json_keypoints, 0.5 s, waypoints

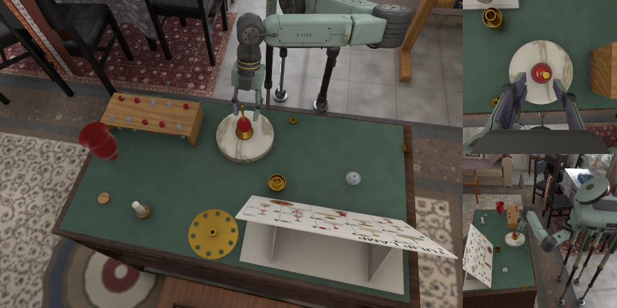R 673 -32 131, 32 3 -95, 13 -99 1, 50. Base. Camera 1199 203 920, -41 -25 -88, -37 93 -9
{"arm": {"points": [633.7, -35.7, 244.7, 668.1, 2.9, 130.9, 677.2, -66.2, 131.6]}, "base": [0.0, 0.0, 0.000]}

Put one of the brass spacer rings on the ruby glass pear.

{"arm": {"points": [578.8, 51.4, 229.7, 585.9, 87.6, 110.3, 596.6, 18.8, 110.4]}}
